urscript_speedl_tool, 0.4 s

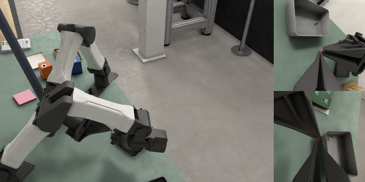R -81 837 799, -23 71 66, 56 -46 69, 9. L -106 834 816, 79 58 -21, 33 -69 -65, 1. Camera 916, 0 63 78, 100 0 0

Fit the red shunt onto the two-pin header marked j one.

speedl(in_tool([-0.013, -0.006, -0.071, -0.05, -0.05, 0.04]), a=5) # right
rq_move(224) # right
speedl(in_tool([0.052, -0.066, -0.035, 0.46, -0.10, -0.57]), a=5) # left
rq_move(255) # left
